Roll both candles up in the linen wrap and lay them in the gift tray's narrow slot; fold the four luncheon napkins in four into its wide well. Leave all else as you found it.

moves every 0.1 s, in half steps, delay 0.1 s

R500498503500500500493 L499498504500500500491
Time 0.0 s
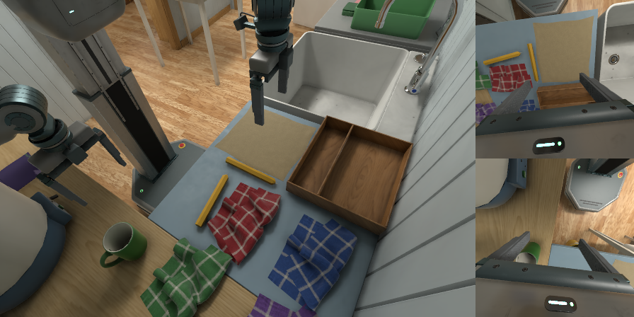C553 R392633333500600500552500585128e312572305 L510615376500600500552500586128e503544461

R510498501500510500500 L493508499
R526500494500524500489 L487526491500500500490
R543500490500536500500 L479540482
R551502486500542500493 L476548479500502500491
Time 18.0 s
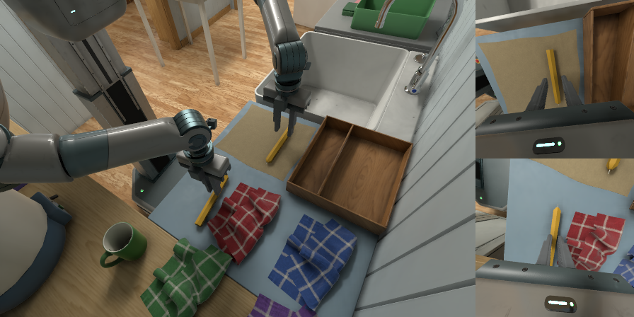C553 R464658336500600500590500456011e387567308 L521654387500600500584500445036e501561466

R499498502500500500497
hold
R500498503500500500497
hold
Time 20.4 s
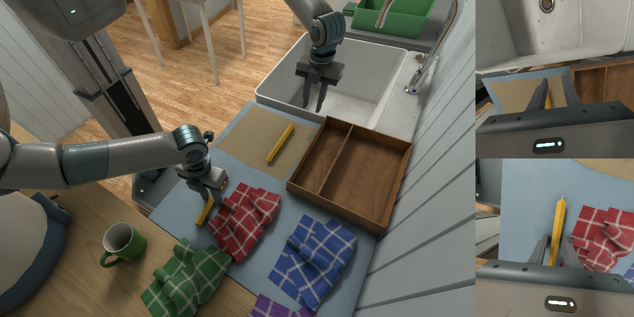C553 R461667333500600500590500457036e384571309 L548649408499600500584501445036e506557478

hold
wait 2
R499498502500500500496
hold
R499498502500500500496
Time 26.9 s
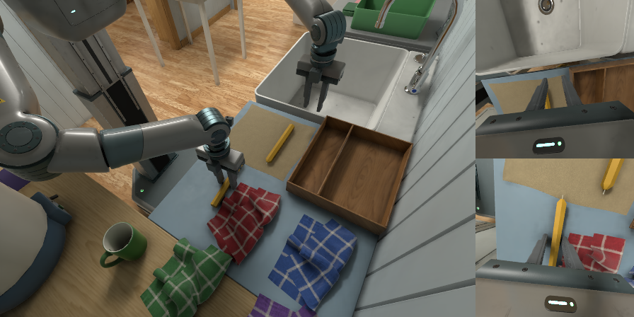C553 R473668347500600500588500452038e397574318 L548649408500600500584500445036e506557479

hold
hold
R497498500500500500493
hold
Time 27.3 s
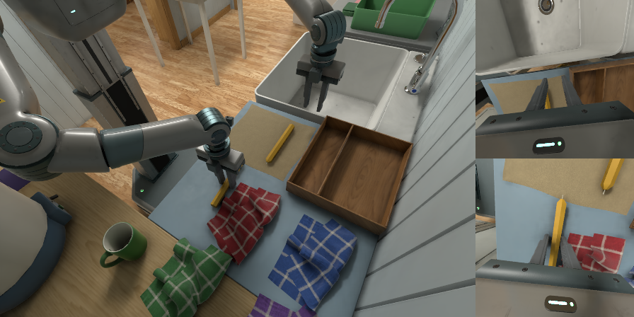C553 R473668347500600500588500452024e397574318 L548649408500600500584500445036e506557479

R497498500500500500493
hold
R499498502500500500493
R499498502500500500504
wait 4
R499488504
R500478506
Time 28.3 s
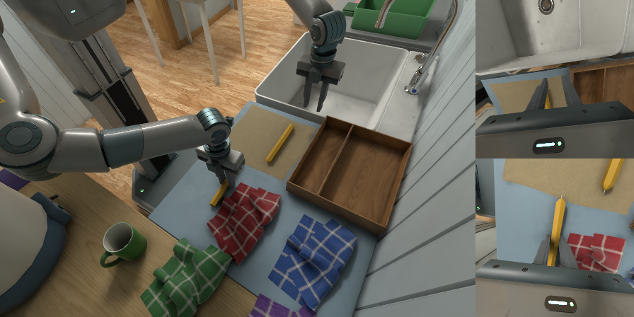C553 R473668347500600500588501452023e397574318 L548649408500600500584500445036e506557479

R502474507
R505476510
R513484519500502500500
R525490532500504500500
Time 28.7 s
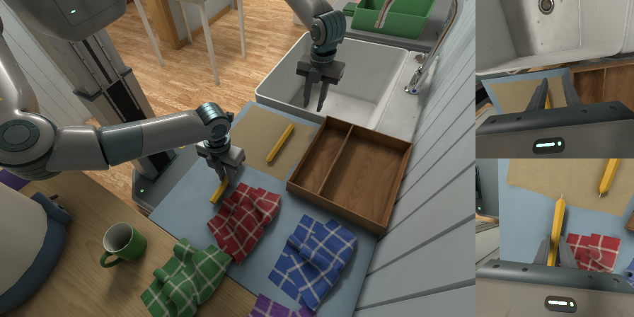C553 R474664349500600500588500452023e398573318 L548649408500600500584500445036e506557479

R542496552
R557496568498504499500
R573496587498504499500
R581496596498504499500
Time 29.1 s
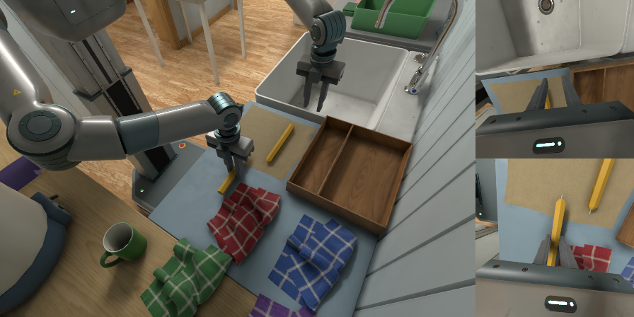C553 R483664359500600500586500449023e407574326 L548649408500600500584500445036e506557479

R587498604498504499500
R588498603498504499500
R584498599500504497500
R576496589501504498500
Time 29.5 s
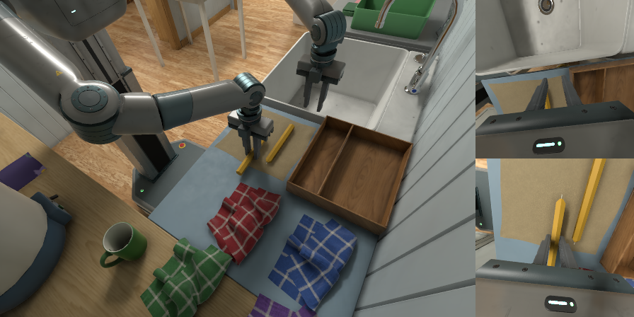C553 R498664376499600500585500447023e422575343 L548649408500600500584500445036e506557479

R562496575501504498500
R548496557500504497500
R533498539
R520502525498502499500
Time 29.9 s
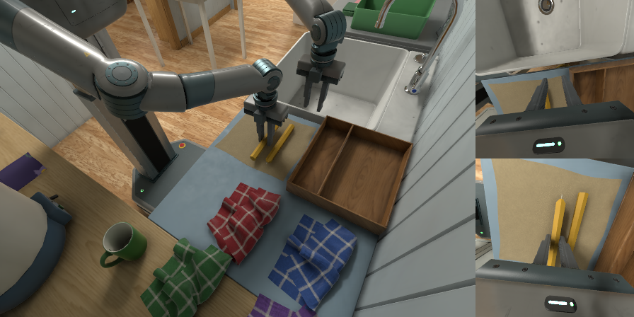C553 R508664387500600500584500445023e431574356 L548649408500600499584500445036e506557479

R513506516
R508510512
R505512510
R503512505
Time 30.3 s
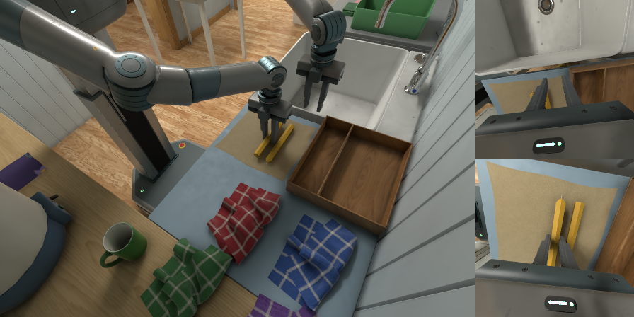C553 R510666389500600499584500445023e433574362 L548649408500600499584500445036e506557479

R500508503501500498500
hold
hold
hold
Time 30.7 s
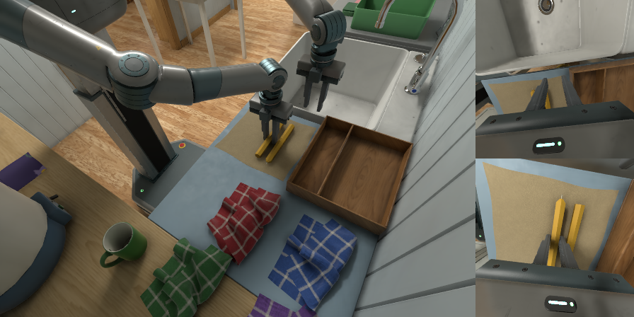C553 R510667390500600500584500445023e433575363 L548649408500600499584500445036e506557479

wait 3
R496496499
R494496498
hold
hold
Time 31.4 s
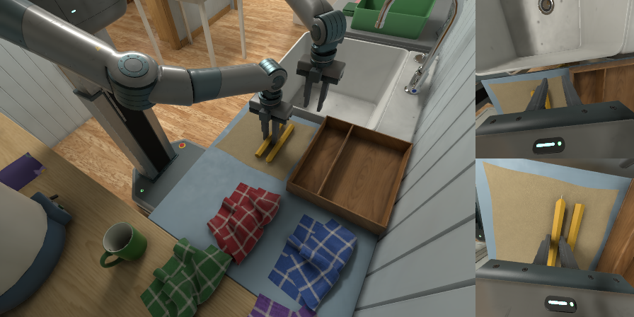C553 R510667390500600500584500445023e433575362 L548649408500600499584500445036e506557479

hold
hold
R497496500500500500510
R497496500500500500506
hold
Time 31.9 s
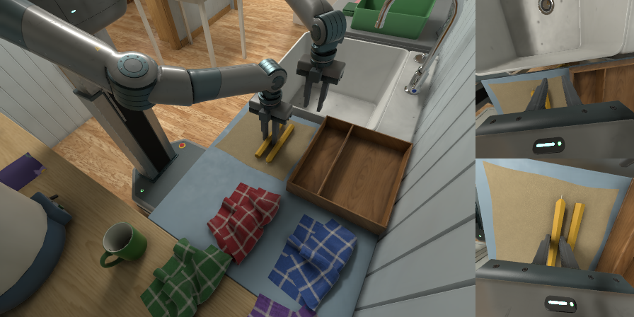C553 R510667390500600500584500445029e433575362 L548649408500600499584500445036e506557479

hold
R496498499
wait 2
R496486499
R497474500
R497464500
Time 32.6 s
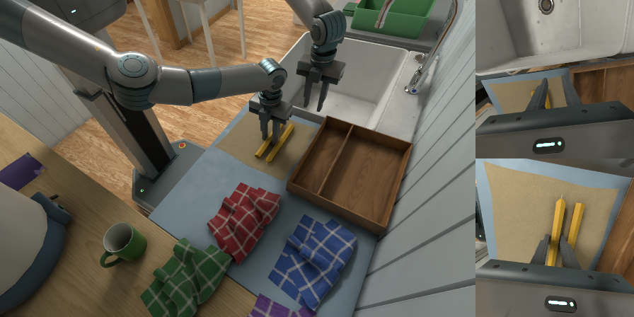C553 R510666389500600500584500445029e433574361 L548649408500600499584500445036e506557479

R497466500
R496472499
R497480497500500500516
R501488496
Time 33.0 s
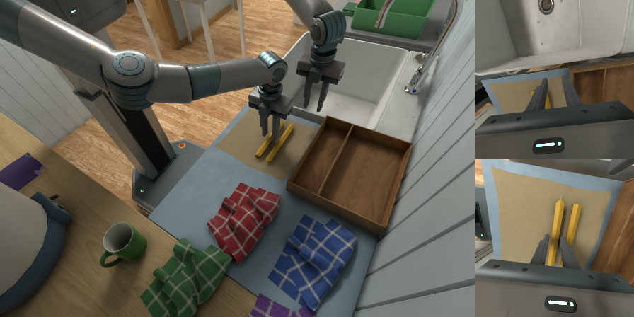C553 R510661390500600500584500445044e433572359 L548649408500600499584500445036e506557479

R505494494500500500517
R512496492
R516498487500500500517
R516496487
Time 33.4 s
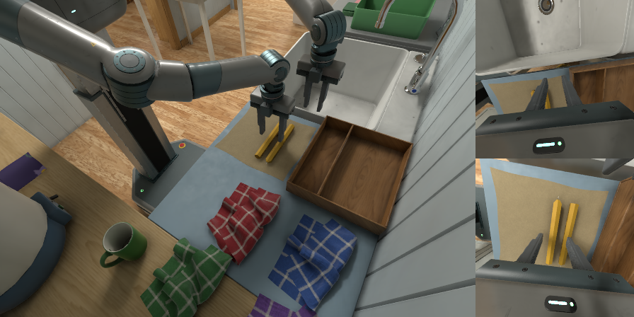C553 R512660388500600500584500445078e434571361 L548649408500600499584500445036e506557479

R512498489
R505504494
R501510496
R497520500
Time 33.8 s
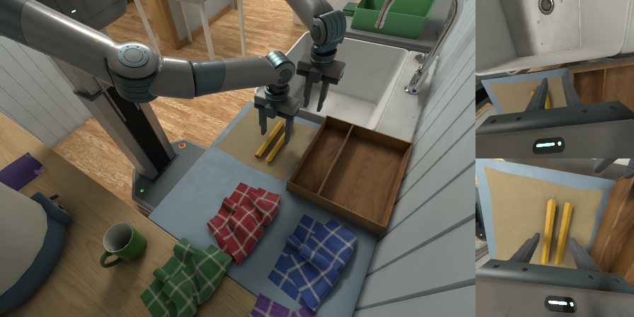C553 R514661387500600500584500445078e435571364 L548649408500600499584500445036e506557479

R497526500
R497526500
R497520500
R496510499
